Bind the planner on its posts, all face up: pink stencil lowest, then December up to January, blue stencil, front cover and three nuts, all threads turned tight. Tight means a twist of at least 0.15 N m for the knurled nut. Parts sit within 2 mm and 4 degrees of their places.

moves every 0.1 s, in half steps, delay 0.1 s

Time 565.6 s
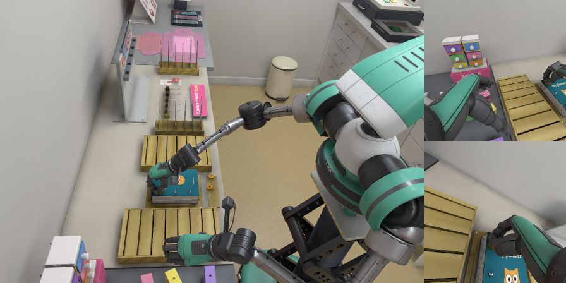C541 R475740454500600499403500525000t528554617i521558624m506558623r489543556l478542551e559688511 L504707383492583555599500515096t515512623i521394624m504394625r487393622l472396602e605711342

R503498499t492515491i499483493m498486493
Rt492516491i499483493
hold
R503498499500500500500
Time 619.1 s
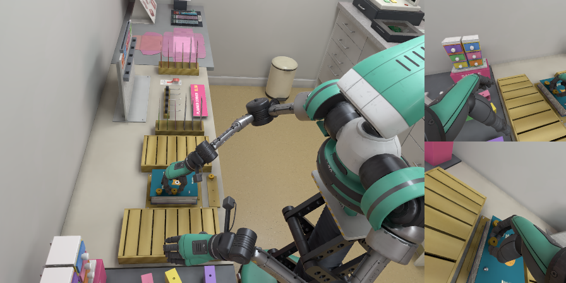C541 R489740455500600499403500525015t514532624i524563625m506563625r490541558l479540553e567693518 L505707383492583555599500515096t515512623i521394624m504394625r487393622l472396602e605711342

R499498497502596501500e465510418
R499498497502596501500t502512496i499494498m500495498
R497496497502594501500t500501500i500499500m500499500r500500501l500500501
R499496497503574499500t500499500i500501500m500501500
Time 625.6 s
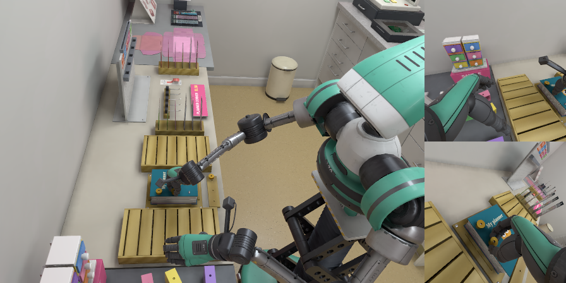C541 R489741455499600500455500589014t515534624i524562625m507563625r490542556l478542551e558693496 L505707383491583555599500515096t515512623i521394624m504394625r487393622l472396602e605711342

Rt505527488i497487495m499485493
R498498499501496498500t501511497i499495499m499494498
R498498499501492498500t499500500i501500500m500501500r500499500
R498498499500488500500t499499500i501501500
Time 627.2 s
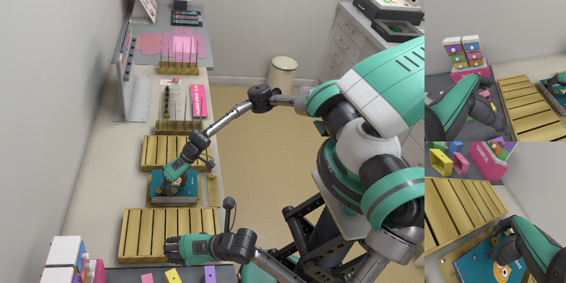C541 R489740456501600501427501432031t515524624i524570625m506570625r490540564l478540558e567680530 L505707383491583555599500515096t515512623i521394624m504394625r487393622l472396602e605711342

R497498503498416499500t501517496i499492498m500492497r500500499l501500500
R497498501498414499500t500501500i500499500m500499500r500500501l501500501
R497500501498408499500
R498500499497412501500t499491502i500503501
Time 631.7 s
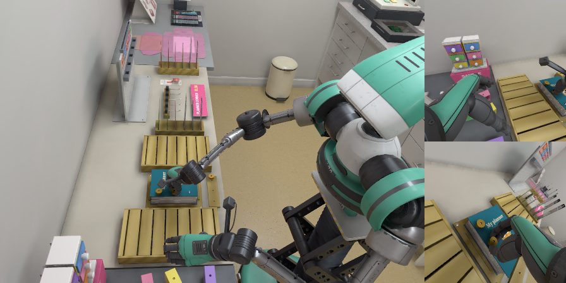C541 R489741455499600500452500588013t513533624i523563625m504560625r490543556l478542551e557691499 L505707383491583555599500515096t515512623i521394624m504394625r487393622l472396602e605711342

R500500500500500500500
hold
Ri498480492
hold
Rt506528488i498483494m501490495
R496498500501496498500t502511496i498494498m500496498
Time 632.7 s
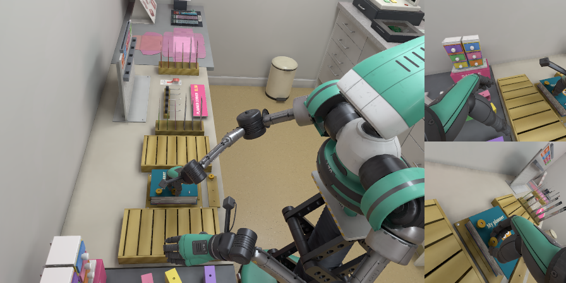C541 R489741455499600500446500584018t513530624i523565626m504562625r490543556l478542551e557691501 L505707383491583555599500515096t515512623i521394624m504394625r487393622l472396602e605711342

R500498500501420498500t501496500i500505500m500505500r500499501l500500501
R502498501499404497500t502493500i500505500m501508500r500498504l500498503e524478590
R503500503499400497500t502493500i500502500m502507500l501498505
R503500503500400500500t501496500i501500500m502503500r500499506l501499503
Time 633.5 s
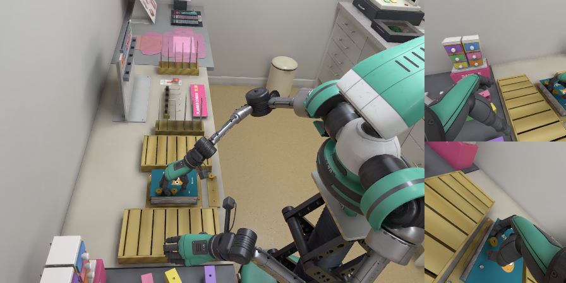C541 R489740455501600500406501467032t515523624i524570625m506570625r490541563l479539557e567681530 L505707383491583555599500515096t515512623i521394624m504394625r487393622l472396602e605711342

R496498505498416499500r500500502e493474506
R497498503498418499500t500501500i500499500r500499502l500500501
R497498503498418499500t501508499i499495499m500496499r500499500l500500499
R497498501498418499500t501517496i499491498m500492498r500500497l500500498
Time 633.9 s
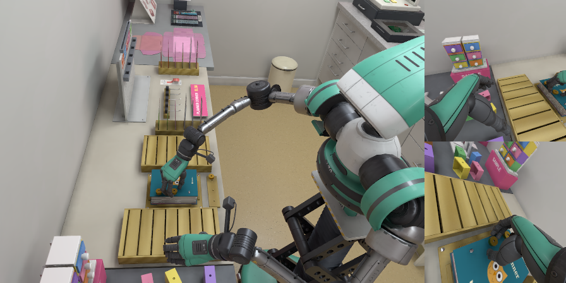C541 R489740456500600501443501418030t515524624i524569625m506570625r490540566l479539559e565678528 L505707383491583555599500515096t515512623i521394624m504394625r487393622l472396602e605711342

R497498501498412499500t500500501i500501500m500499500r500500501l500500501
R497500501500408500500t499494501m500502501l500500501
R498500499500438500500t499491502m500504502r500500502
R501498498498476499500t500496501m500502501
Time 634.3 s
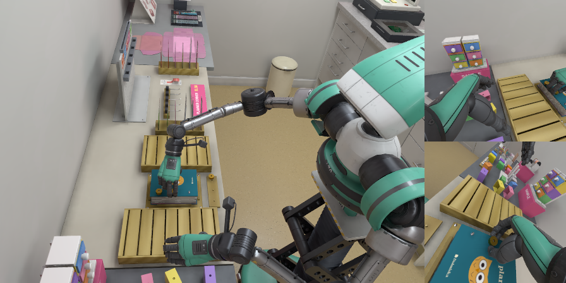C541 R488741456500600500503500400026t515527624i524569625m506568625r490540566l478539560e558680516 L505707383491583555599500515096t515512623i521394624m504394625r487393622l472396602e605711342

Rt500499500
Ri500499500m500499500
Rt500504499i500498500m500497499
R499502502497504501500t500505500i500495500m500494500
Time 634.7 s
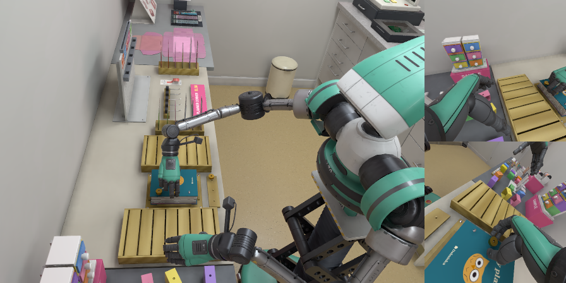C541 R489740456501600499508499400029t515525624i524569625m506569626r490540566l478539559e557680515 L505707383491583555599500515096t515512623i521394624m504394625r487393622l472396602e605711342

R499502502494508500500m500494500
R501500503494512500500t500504500i500495500m500499500
R501502503498518499500t500505500i500501500m500501499
R501502503500526500500i500501500
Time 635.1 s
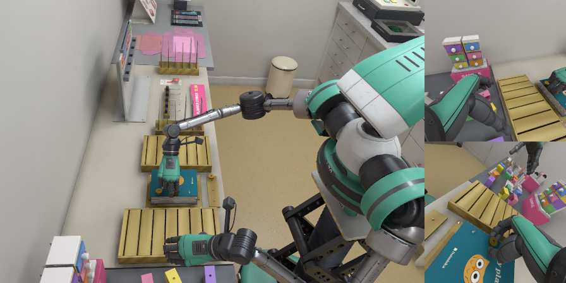C541 R489740456500600496501496400021t515529624i524565626m506566626r490540566l478539559e559681518 L505707383491583555599500515096t515512623i521394624m504394625r487393622l472396602e605711342

R502502501500532500500t500505500
R503502499498534499500t501505500e519494535
R503502499500534500500t501505500
R503504499500536500500t503512496i499492498m500494498r500500499l501500499
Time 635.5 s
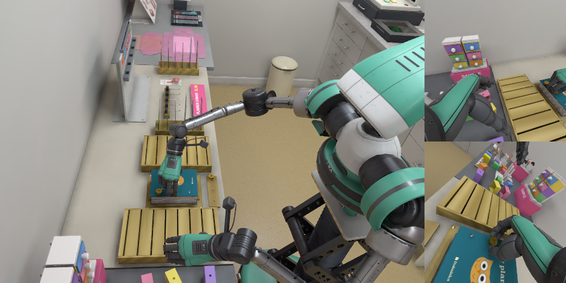C541 R489740456500600496477496403018t513533625i524567626m506567625r490540566l478539559e563680525 L505707383492583555599500515096t515512623i521394624m504394625r487393622l472396602e605711342

R503504499500536500500t505526489i498485495m499487495r500500497l501501498
R503504499500536500500t507538479i497478492m499481491l501500497
R503502497499536502500t507536480r500500497l501500497
R503502497499534502500i496479492m500483492r500500497l501500498
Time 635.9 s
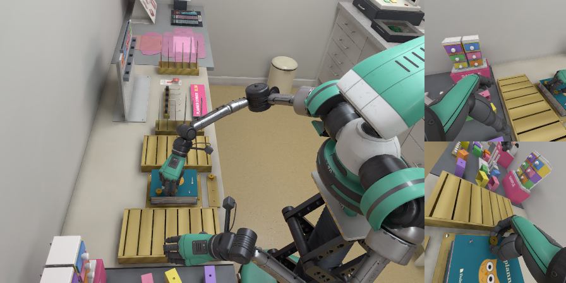C541 R489740457499600497452496412013t513537623i526565625m505564624r490540563l479539557e566679530 L505707383491583555599500515096t515512623i521394624m504394625r487393622l472396602e605711342

R502502494500534500500r500500497l501500498
R502500494500536500500t509534482i494479492r500500497l500500498
R502500494500536500500
R501502496500536500500t511535481r500501497l500500498
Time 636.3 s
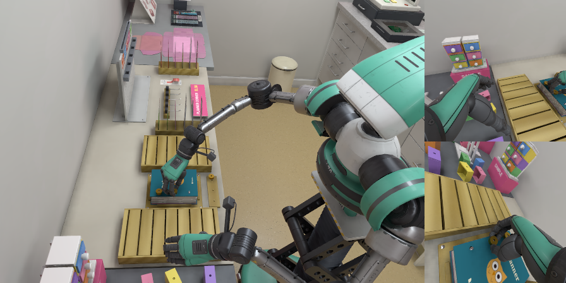C541 R489740456497600497431496428012t511537623i525564625m506564624r490540560l479539554e568678532 L505707383491583555599500515096t515512623i521394624m504394625r487393622l472396602e605711342

R501502496500536500500
R501502496500534500500
R500502496500534500500m500484493r500501498l500501499e498502495
R500502496500536500500
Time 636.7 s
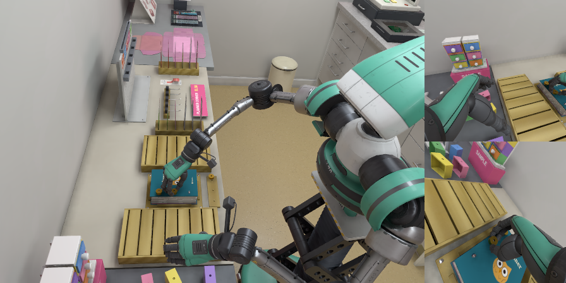C541 R489740456497600497415496448013t512536623i524565625m505563624r490541558l479539553e568679532 L505707383491583555599500515096t515512623i521394624m504394625r487393622l472396602e605711342

R500502496502536501500
R500502494502536501500r499501499l500501499
R498500495500536500500
R498500495499536502500
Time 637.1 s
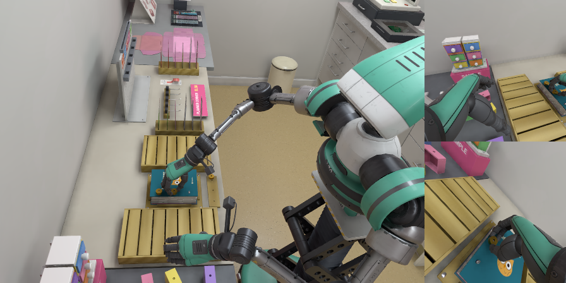C541 R490740456496600499404496473013t513536623i524565625m505563624r490542556l478541551e567681530 L505707383491583555599500515096t515512623i521394624m504394625r487393622l472396602e605711342

R498500495499534502500
R498500495500522500500
hold
hold
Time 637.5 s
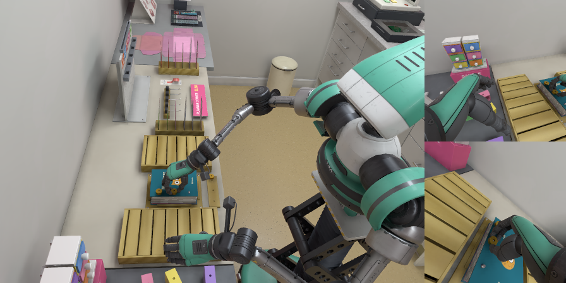C541 R490740456496600499400496492013t513536624i524565625m505563624r490542556l478541551e567683528 L505707383491583555599500515096t515512623i521394624m504394625r487393622l472396602e605711342

R497500497502502501500
R499500497502514501500
R498500499500528500500
R498500499500534500500
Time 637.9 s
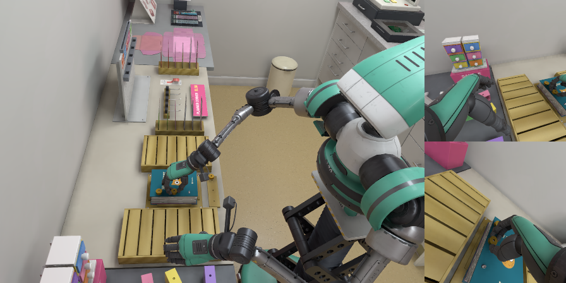C541 R490740455496600500400496500013t514536624i524565625m505563624r490542556l478541551e566684526 L505707383491583555599500515096t515512623i521394624m504394625r487393622l472396602e605711342

R499500497502536501500
R499500497502536501500i497477491m500486494r500501500l500501500e485508471
R499500497500536500500
R497500497500536500500
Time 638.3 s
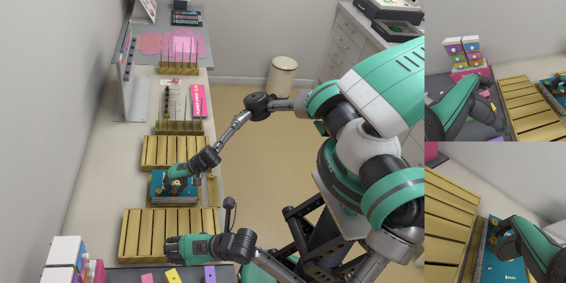C541 R490741455496600501403496526012t514536623i526565625m506562624r490543556l478542551e563686520 L505707383491583555599500515096t515512623i521394624m504394625r487393622l472396602e605711342

R497500497502536501500
R497500497502536501500
R496500499500536500500
R496500499500536500500t511536481m500485493
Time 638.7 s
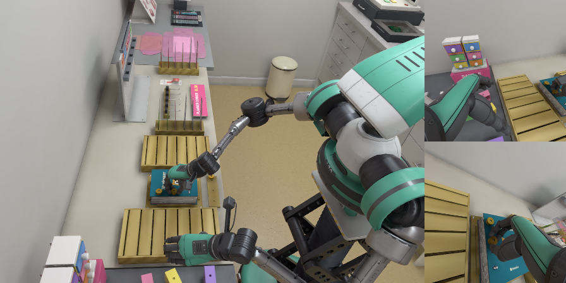C541 R490741455496600502414496550012t512537623i527563625m506563624r490543556l478542551e561689513 L505707383491583555599500515096t515512623i521394624m504394625r487393622l472396602e605711342

R496500499502538501500
R496500499502538501500e484502462
R496498499500536500500
R496498499500536500500
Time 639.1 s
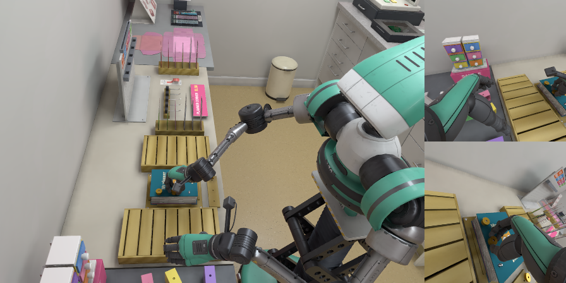C541 R490741455497600503430496572012t512536623i527563625m506563624r490543556l478542551e558690505 L505707383491583555599500515096t515512623i521394624m504394625r487393622l472396602e605711342

R496498499500536500500t512536481i493478491
R496498499500524500500
hold
hold
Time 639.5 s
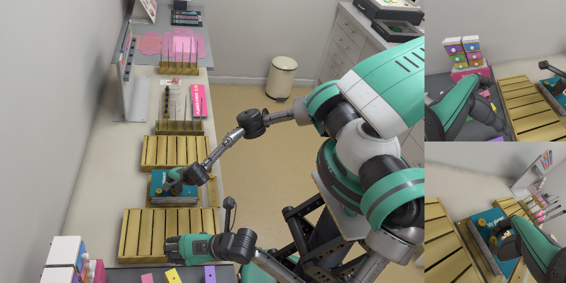C541 R490741454498600503446496584013t515536624i524565626m506563624r490543556l478542551e557691500 L505707383491583555599500515096t515512623i521394624m504394625r487393622l472396602e605711342

R500500500
hold
hold
Rt505537480m500488494
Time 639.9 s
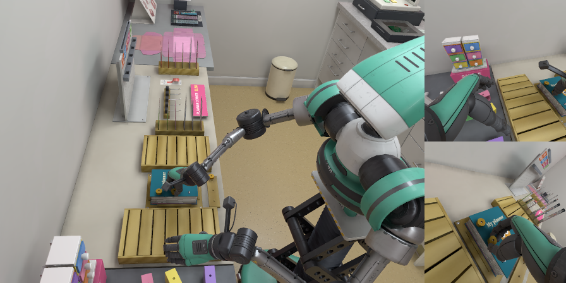C541 R490741455497600503446496584013t518536624i524566626m506561624r490543556l478542551e557691500 L505707383491583555599500515096t515512623i521394624m504394625r487393622l472396602e605711342

Rt504534483i497478491m500489495
R496500499500496500500t502516494i498490497m500495498
R494500498500492500500t500499500i499500500m500501500
R494498500499488497500t500499500i500501500
R491498501493484495500t500499500i500502500m500502500
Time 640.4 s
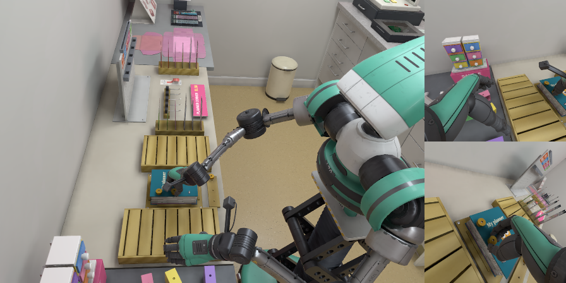C541 R490741455497600503443496582016t518533624i523567626m505562624r490543556l478542551e557691501 L505707383491583555599500515096t515512623i521394624m504394625r487393622l472396602e605711342

R493498502493456495500t501499500i500502500m500501500
R497498501497420497500t501498499i500504500m500503499
R501498503501402498500t499491499i500505500m501508500r500498503l501498502e525476591
R503498503500396500500t498490500i500503500r500498506l500499503
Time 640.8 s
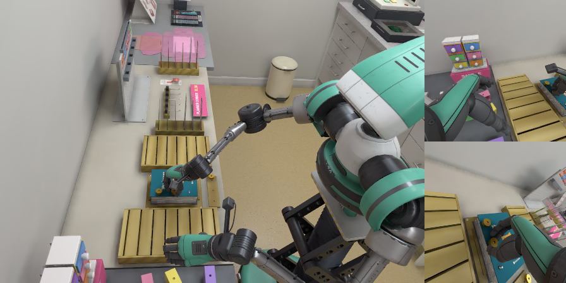C541 R489740454500600500414500551023t518530624i524570626m506566624r490543556l478542551e561688515 L505707383492583555599500515096t515512623i521394624m504394625r487393622l472396602e605711342

R503498503498394499500t497493500i500499500m501504501r500499504l500499504
R501500503498394499500t498499501m500499501r500500503l500499503
R501500503498402499500t499501500r500500502l501498504e518464548
R501500503498410499500
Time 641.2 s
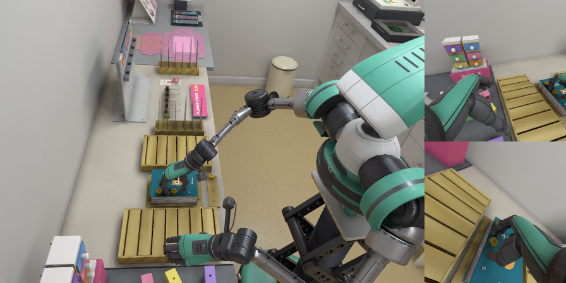C541 R489740455500600500403501475033t515522624i524570626m506571625r490541561l478540556e567681529 L505707383491583555599500515096t515512623i521394624m504394625r487393622l472396602e605711342

R499500502498416499500t500502500i500498500r500499504l501500503e497466514
R499500504498420499500t500507499i500496499m500497499
R497498503498422499500t501514497i499492498m500494498r500500499l501501499
R497498501498418499500t499500500i500501500m500499500r500500501l500500501
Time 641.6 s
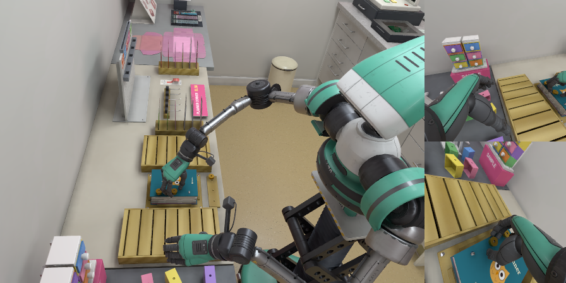C541 R489741456500600501436501423026t515527624i524567625m506568625r490540565l479539559e565677529 L505707383491583555599500515096t515512623i521394624m504394625r487393622l472396602e605711342

R497498501498412499500
R497500501498420499500t499492502m500503501
R498500499497454501500t500497500i500501500
Rt500499500
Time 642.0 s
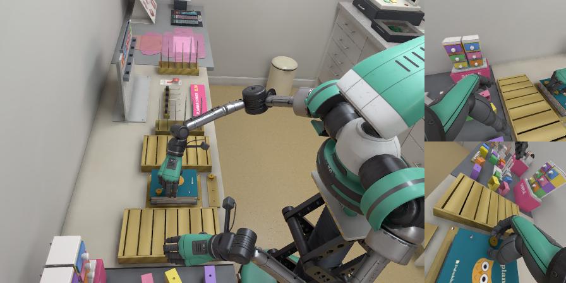C541 R489741456501600500488500401029t515525624i524569625m506568625r490540566l478539560e560680521 L505707383492583555599500515096t515512623i521394624m504394625r487393622l472396602e605711342

R502500501500498500500
hold
hold
Rt500504500i500496500m500496500
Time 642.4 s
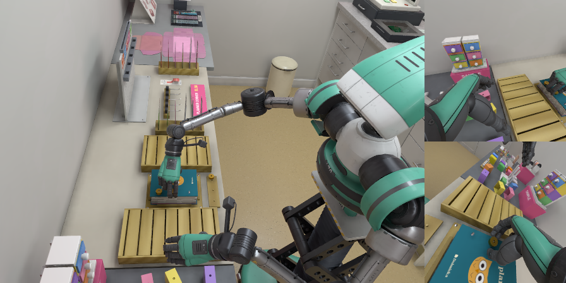C541 R489741456500600499490499400029t515525624i523569625m506569625r490540566l478539560e560680520 L505707383491583555599500515096t515512623i521394624m504394625r487393622l472396602e605711342

R501500503496504500500t500505500i500495500m500495500
R501500503493510502500i500495500m500495500
R501502503496514500500t500504500i500499500m500495500
R502502501498520499500t500504500m500500499
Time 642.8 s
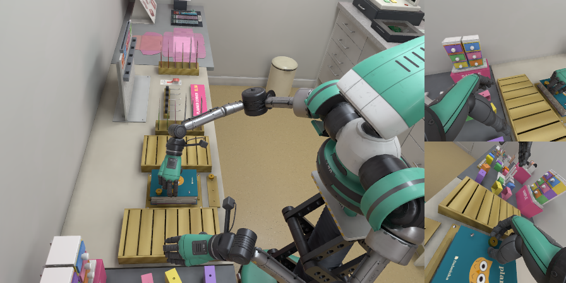C541 R489740456500600496484496401022t514529624i524566626m506565626r490540566l478539560e561680523 L505707383491583555599500515096t515512623i521394624m504394625r487393622l472396602e605711342

R502502501500528500500t501504500m500500499e512492526
R502504501500532500500t501504500
R502504501500534500500t501505500
R503504499500536500500t502501500i500498500
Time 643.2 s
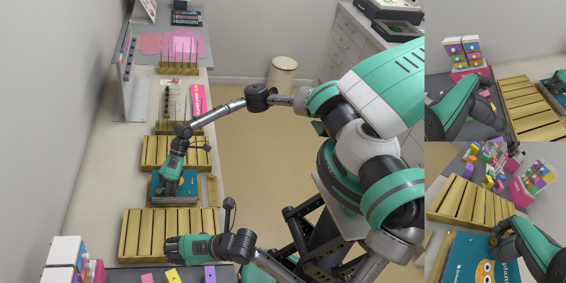C541 R489740456499600496462496407019t513532624i524566626m506566625r490540566l478539560e564678528 L505707383491583555599500515096t515512623i521394624m504394625r487393622l472396602e604711342

R503504499500536500500t503516495i499490497m500492497r500500498l501500498
R503504499500534500500t506529487i498483494m499485494r500500497
R503504499499534502500t507537481i497479492m499481491l501500497
R503502499499536502500r500500497
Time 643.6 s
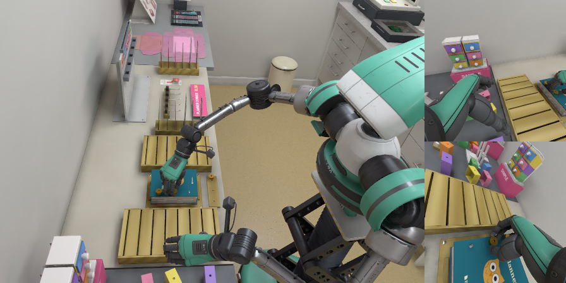C541 R489740456498600497440496420014t512535623i525564625m506564625r490540563l479539558e566677531 L505707383491583555599500515096t515512623i521394624m504394625r487393622l472396602e605711342

R501502496500536500500t509535482r500500497l501500497
R501502496500536500500m499481491
R501502496500534500500t511534482r500500497l500500498
R500502496500534500500t512534482i495481492m500482492l500500498e499500497
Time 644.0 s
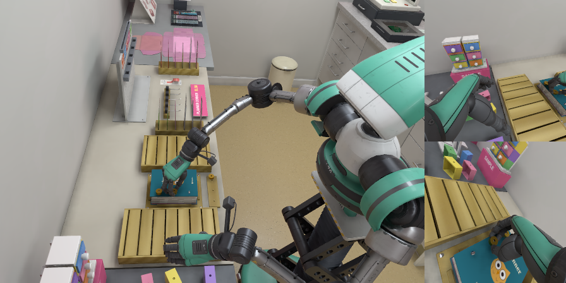C541 R489741456497600497421496439011t509537623i526563625m504563624r490540560l479539555e568677533 L505707383491583555599500515096t515512623i521394624m504394625r487393622l472396602e604711342

R500502496500536500500
R500500496500536500500t513534482i495480492r500501498l500501498
R500500496500534500500
R500502496500534500500
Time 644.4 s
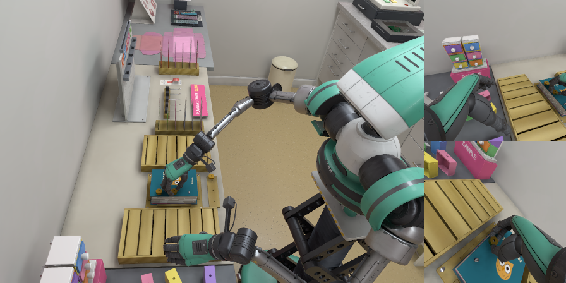C541 R489741456497600498408496462012t510536623i525563625m505563624r490541558l479540552e567678531 L505707383492583555599500515096t515512623i521394624m504394625r487393622l472396602e605711342

R500500496502536501500t514535482r500501499l500501499
R497500497502532501500
R497500497499518502500
Rt513535481i495479492m501484493r499501499l500501499
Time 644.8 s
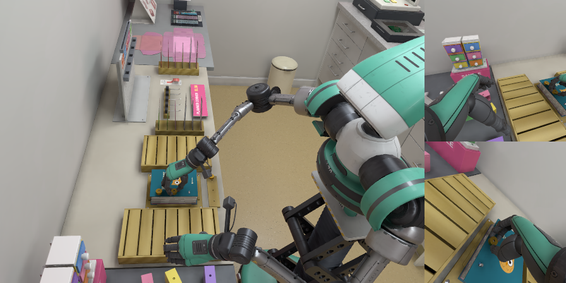C541 R490741455496600499402495482012t511536623i525563625m505562624r490541557l478541552e567681529 L505707383491583555599500515096t515512623i521394624m504394625r487393622l472396602e605711342

hold
hold
R498500495500504500500
R498500493500518500500
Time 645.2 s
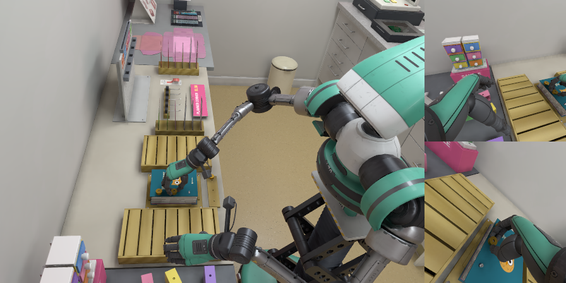C541 R489740456495600499401495483013t513535623i523565626m507561624r490542556l478542551e567681529 L505707383491583555599500515096t515512623i521394624m504394625r487393622l472396602e605711342

R501502492500530500500
R500502489500536500500
R499500491500538500500t514536481i497477491r500501499e484510470
R499500491500536500500e482508469
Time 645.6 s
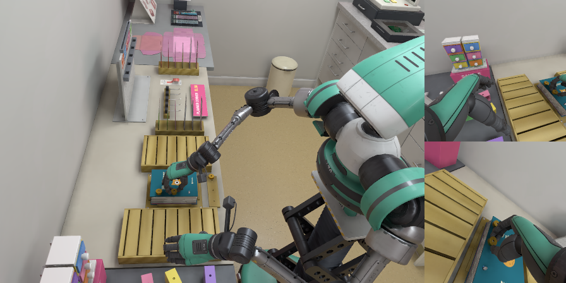C541 R489741456495600500400495509012t510535623i523564625m507562625r490542556l478542551e564683525 L505707383491583555599500515096t515512623i521394624m504394625r487393622l472396602e605711342

R499500491500532500500
R499500491500518500500
hold
hold
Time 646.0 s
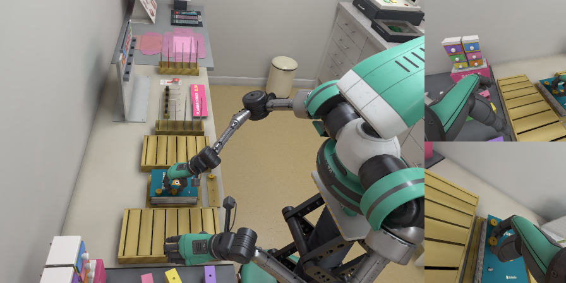C541 R489741455495600500403495523013t510535623i523564625m507562625r490543555l478542551e563684522 L505707383491583555599500515096t515512623i521394624m504394625r487393622l472396602e604711342

R501500498500500500500t516537480i498478491m498485492
hold
R499500497
Ri495477490m500489494
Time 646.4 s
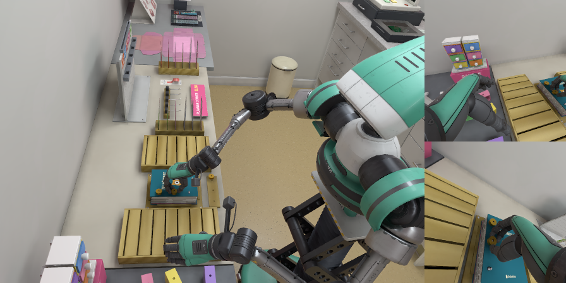C541 R490741456495600501403495524010t513536623i526564626m505557623r490543555l478542551e563684522 L505707383491583555599500515096t515512623i521394624m504394625r487393622l472396602e605711342

Ri494476489m501492496
hold
R497500492500498500500t509523491i497484495m500495498
R495500490500494500500t501504499i502496500m499499500
